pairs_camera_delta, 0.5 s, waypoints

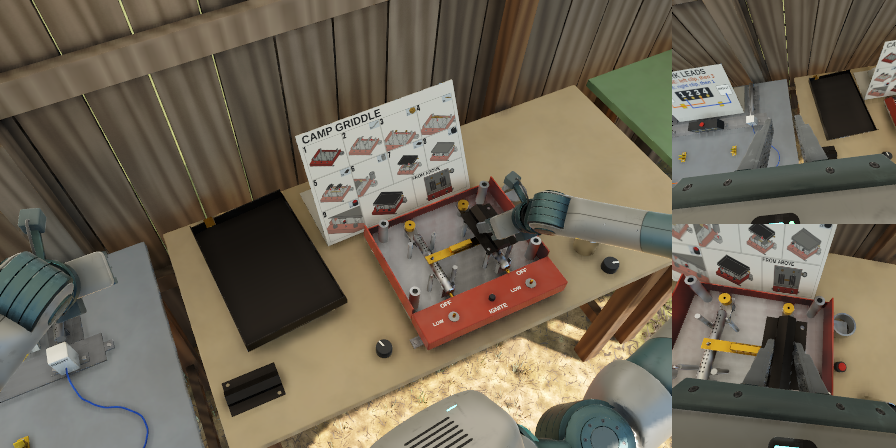R 359 0 1342, -17 8 98, 92 -35 19, 35. L -383 86 883, -19 5 98, 91 -35 20, 38. Base. Camera 1239, -5 -57 -82

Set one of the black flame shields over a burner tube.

R: position x=+1 y=+2 z=+4 rotation rx=-0.6 ry=-0.1 rz=+0.2 grip=-4 | L: position x=+0 y=+0 z=+0 | base forward=+0 left=+0 turn_left=+0.0
